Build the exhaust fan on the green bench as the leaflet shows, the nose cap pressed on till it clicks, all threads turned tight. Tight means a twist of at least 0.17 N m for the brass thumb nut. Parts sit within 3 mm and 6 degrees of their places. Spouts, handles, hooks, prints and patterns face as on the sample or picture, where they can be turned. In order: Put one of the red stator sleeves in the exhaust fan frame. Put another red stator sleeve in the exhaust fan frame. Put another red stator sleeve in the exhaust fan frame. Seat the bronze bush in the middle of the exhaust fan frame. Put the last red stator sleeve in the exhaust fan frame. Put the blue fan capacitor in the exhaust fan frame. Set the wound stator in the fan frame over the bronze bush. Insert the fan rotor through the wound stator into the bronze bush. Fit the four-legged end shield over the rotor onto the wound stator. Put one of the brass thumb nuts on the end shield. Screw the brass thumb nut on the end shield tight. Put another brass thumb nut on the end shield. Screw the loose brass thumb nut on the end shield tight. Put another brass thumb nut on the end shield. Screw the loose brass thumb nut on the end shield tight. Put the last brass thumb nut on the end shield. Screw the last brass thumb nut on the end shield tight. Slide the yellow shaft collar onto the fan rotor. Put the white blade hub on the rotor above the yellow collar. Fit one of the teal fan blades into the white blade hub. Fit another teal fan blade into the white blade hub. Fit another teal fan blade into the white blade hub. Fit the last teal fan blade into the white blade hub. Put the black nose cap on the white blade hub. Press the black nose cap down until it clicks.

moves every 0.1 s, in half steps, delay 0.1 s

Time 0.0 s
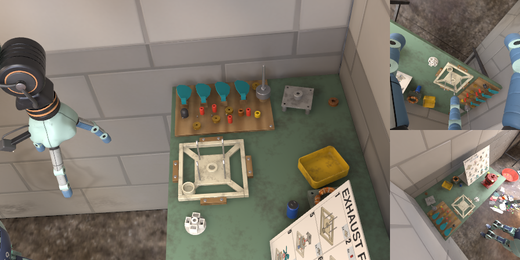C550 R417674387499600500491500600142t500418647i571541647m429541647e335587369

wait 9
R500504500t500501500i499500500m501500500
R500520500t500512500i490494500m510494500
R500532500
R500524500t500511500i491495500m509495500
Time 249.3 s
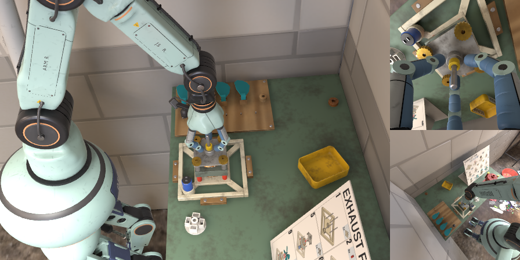C550 R485723431499600500586501551044t500470647i525515647m475514647e427593428

R496420489
R488434458500498500500
R480462426
R476500411500498500500
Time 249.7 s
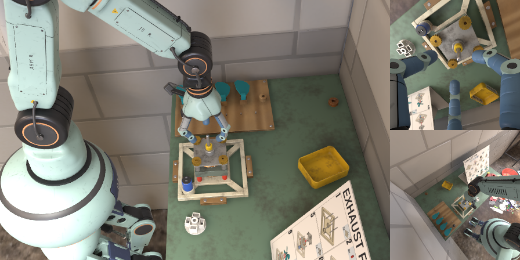C550 R483708425500600500586500551058t500463646i531519647m468518647e415589426

R477530412500496500500
R479554418498496501500
R479568424498496501500
R480574426498496501500
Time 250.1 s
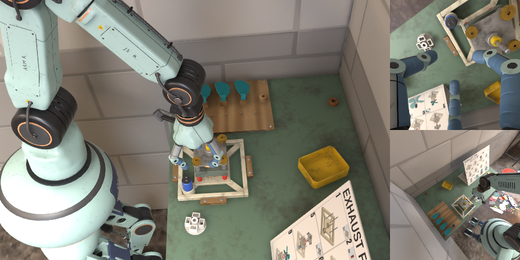C550 R478716407500600501585500553058t500463646i532519647m468518647e421591423

R481576430498496501500
R484576436
R485574446497498499500
R489564466
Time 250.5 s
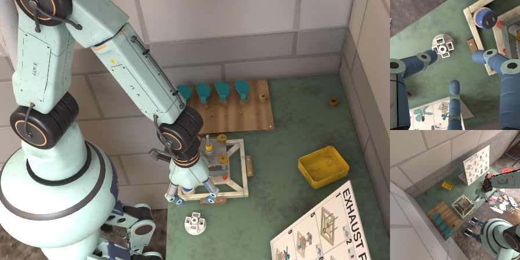C550 R474732392500600501583500555058t500463646i532519647m468518647e434597414

R494548485
R499524496
R499508498
R500500500500500500500
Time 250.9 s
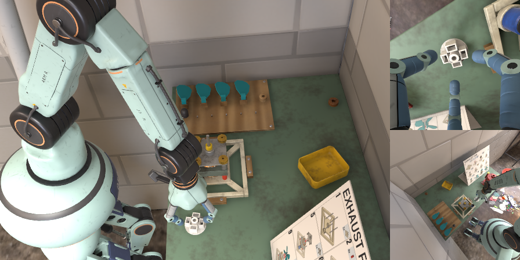C550 R473740389500600500583500556058t500463646i532519647m468518647e439600411

R500500500
hold
R500502500
R505512502500498500500
R508524503500496500500
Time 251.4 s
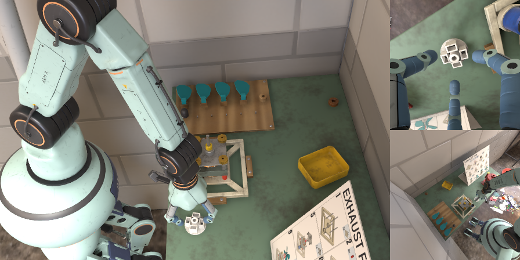C550 R473741389500600500583500556058t500463646i532519647m468518647e440601410

R507534502
R503536501
R501532502
R500524500
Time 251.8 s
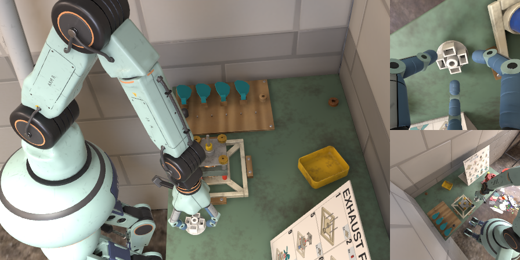C550 R474748389500600500582500557058t500463646i532519647m468518647e447605408

R500514500
hold
hold
hold
Rt500505500i495497499m505498499
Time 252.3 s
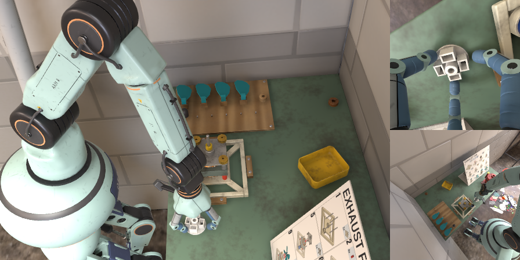C550 R474751389500600500582500557058t500463646i532519647m468518647e448606407

hold
Ri495497500m505498500
Rt500505500i496497500m504498500
Rt500505500i496498500m504498500
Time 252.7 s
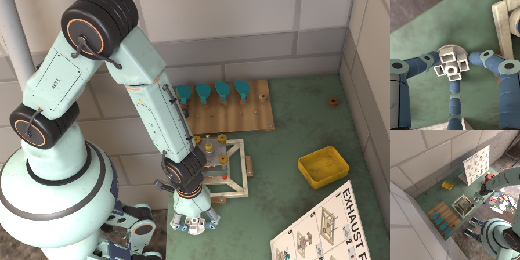C550 R474751389500600500582500557047t500468646i526516647m473516647e448606407

Ri496497500m504497500
Rt500505500i496497500m504498500
Rt500505499i493496498m506496498
Rt500517493i479487489m521488489
Rt500528485i466480477m534480478
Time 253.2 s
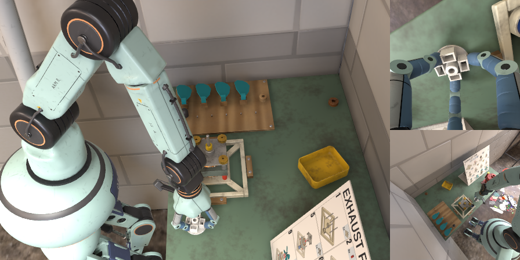C550 R474750389500600500582500557040t500472647i524514647m475514647e448606407

Rt500531483i464478473m536479474
Rm535479476
Ri465479475
hold
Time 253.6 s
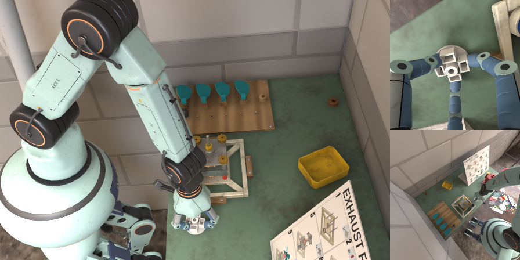C550 R474751389500600500582500557037t500474646i522514646m477514645e448606407

hold
R501478502
R501452508500498500500
R506430526500496500500
R510418543500494500500
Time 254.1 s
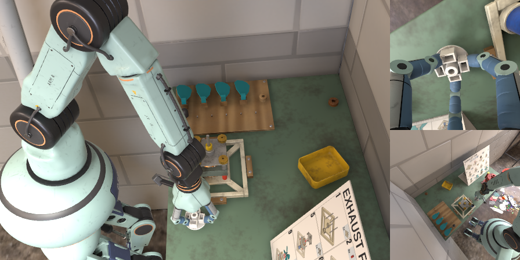C550 R475741392500600500581500559037t500474646i522514646m477514645e441601412

R515412554501492502500
R516412563501492502500
R516414564500490500500
R518414568502490499500
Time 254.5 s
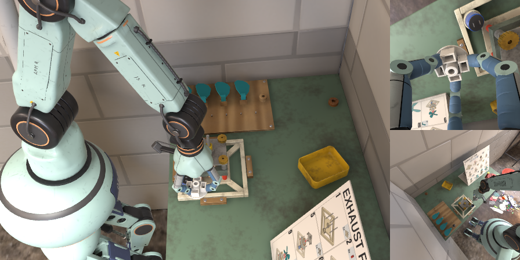C550 R478722405500600499577500564037t500474646i522514646m477514645e425592422

R519420572503490501500
R521428576503490501500i466477475
R524444585502490499500
R525466587502492499500
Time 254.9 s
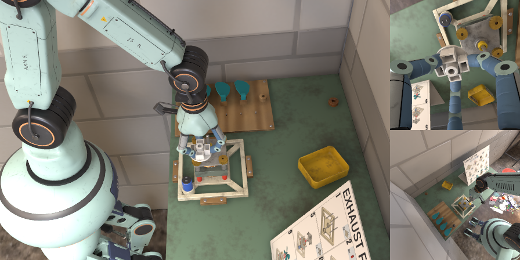C550 R483706422500600500572500569036t500474646i522514646m478514645e414589426

R520496567501494502500
R512518542
R506518521
hold
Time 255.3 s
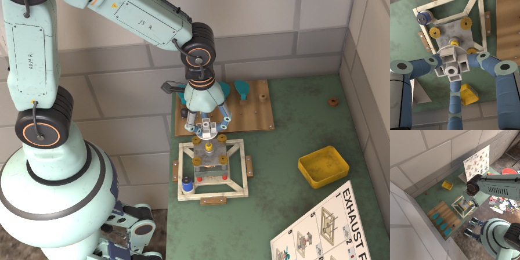C550 R486708432499600499570501571036t500474646i522514646m478514645e418590428

R500502500502500499500
hold
hold
R499504498500498500500
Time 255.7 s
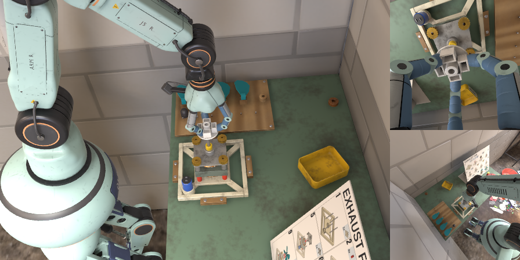C550 R486708432500600500570500571036t500474646i522514646m478514645e418590428

R497508499
R498508501
R500508500
R500510500500498500500
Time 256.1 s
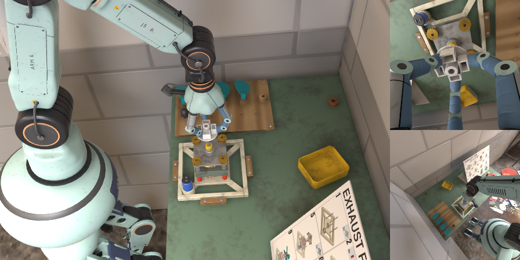C550 R485710432500600500570500572036t500474646i522514646m478514645e419590428

R500510500
R500510500
R500510500
R500510500
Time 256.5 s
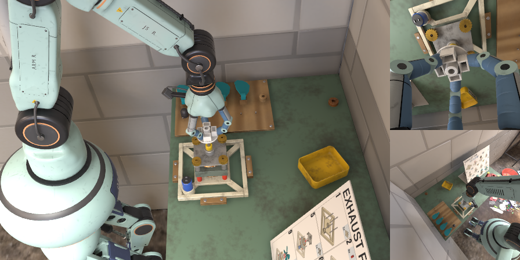C550 R485712432500600500569500572036t500474646i522514646m478514645e421591428

R500510500
R498514501
R498518501
R500520500
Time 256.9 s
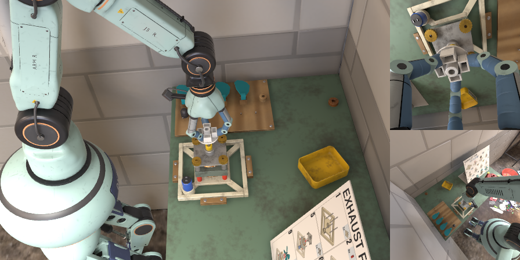C550 R485713432500600500569500572036t500474645i522514645m478514645e421591428

R500524500t500528485i465479475m534479476
R500524500
R498526501
R498526501
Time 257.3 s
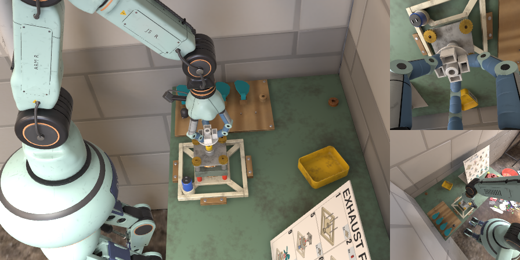C550 R485715432500600500569500572036t500475645i522514645m478514645e423592428

R500526500
R500526500
R499526498
R500524500
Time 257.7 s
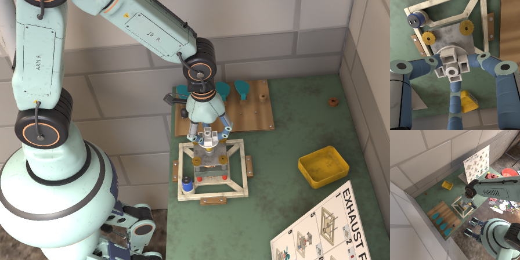C550 R485718432500600500569500572036t500475645i522514645m478514645e425592428

R500524500
R498526501
R498526501
R500526500
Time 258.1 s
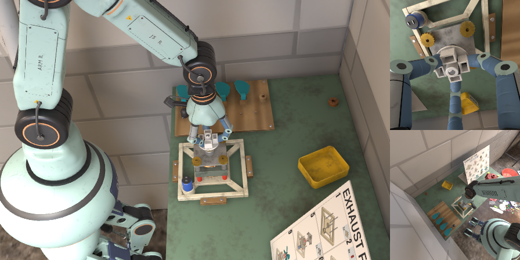C550 R485720432500600500569500572036t500475645i522514645m478514645e426593429

R500526500
R500526500
R500526500
R498526501
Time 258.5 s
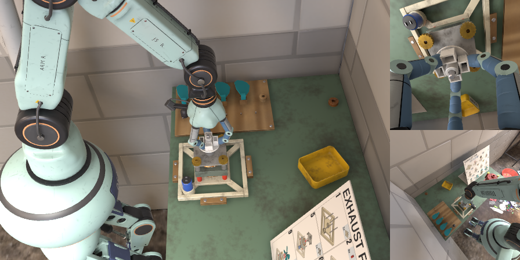C550 R485722432500600500569500572036t500475645i522514645m478514645e429594429

R497524499
R497522499
R500518500
R500514500
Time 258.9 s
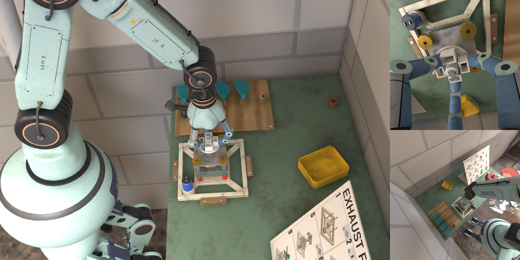C550 R485722432500600500569500572036t500474645i522514645m478514645e429594429

R497510499
R497506499
R500504500
R500504500
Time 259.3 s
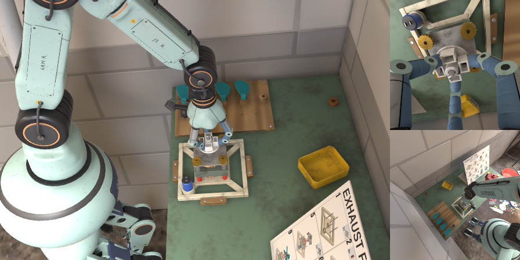C550 R485722432500600500569500572036t500474645i522514645m478514645e428594429

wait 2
R498502501t500515494i481488491m519488491
R498498501t500501500i499500500m501500500
R499498498t500498500i502501500m499501500
R499498498t500496500i503502500m497502500
R500498500t500494500i505502500m495502500
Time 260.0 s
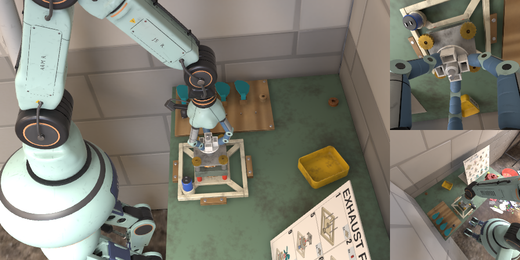C550 R485722432500600500569500572042t500471645i524516646m475516646e428594429

Rt500493500i506502500m494502500
Rt500495501m496502501
Rt500498501
R500498500i501500501
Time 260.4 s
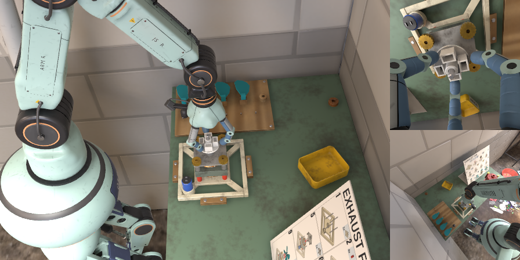C550 R485722432500600500569500572054t500465646i530517646m470518646e428593429

R500490500
R500482500
R498474501
R500472500
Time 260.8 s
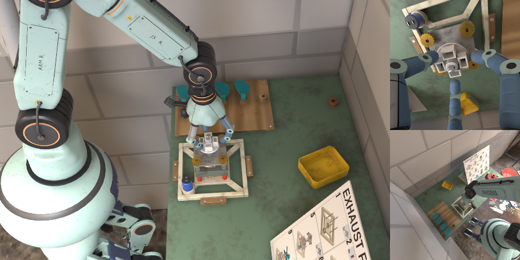C550 R485718432500600500569500572054t500465647i530517647m470518647e425592428

R500480500
hold
hold
hold
R501480502t500512500i489494500m510494500
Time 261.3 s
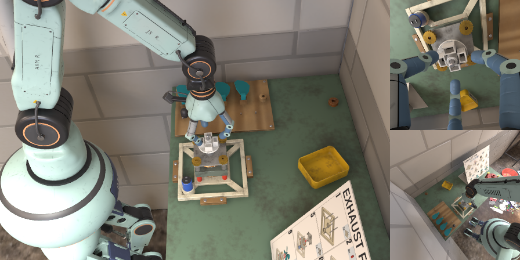C550 R485715432500600500569500572054t500465647i530517647m470518647e423592428

R502460510
R505454541503504501500t500509500i493496500m507495500
R511464573505508502500t500508497i488493495m511493496
R516488590505510502500t500502500i498499500m503498500
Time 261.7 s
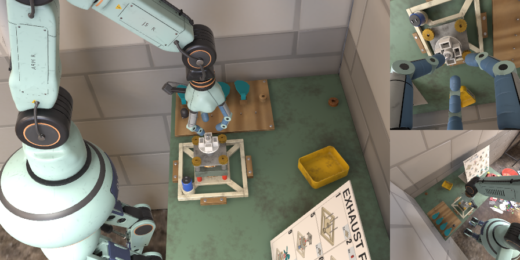C550 R486707438499600501571500571033t500476647i521512647m478513647e419590429

R516514597507512502500t500509497i487493495m512493495
R517530599509512501500t500499502i503501502m498501502
R515540595509512501500
R515546595511514500500t500496502
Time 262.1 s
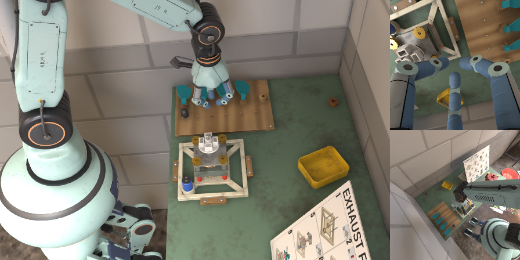C550 R490711459498600505576498564019t500481646i514508645m485508645e427594435

R517548592511514500500i503502501
R515552589509512501500
R514556587509512501500
R515558582508512499500
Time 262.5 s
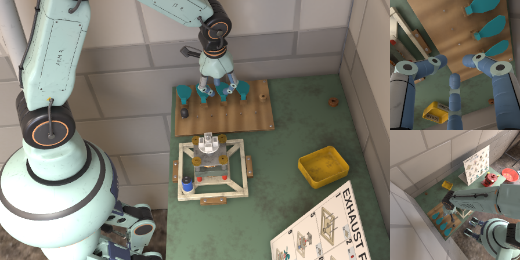C550 R493721479498599511582495556028t500478647i519511647m481511647e438601444

R512558570508508499500
R507554547506506500500
R504546522
R500528506
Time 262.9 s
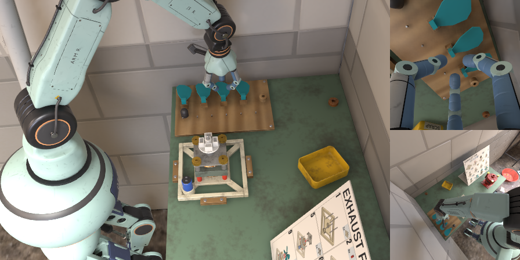C550 R495733492499599515586493551028t500478647i519511647m481511647e445608451

R500510500
hold
hold
R497518499499500498500
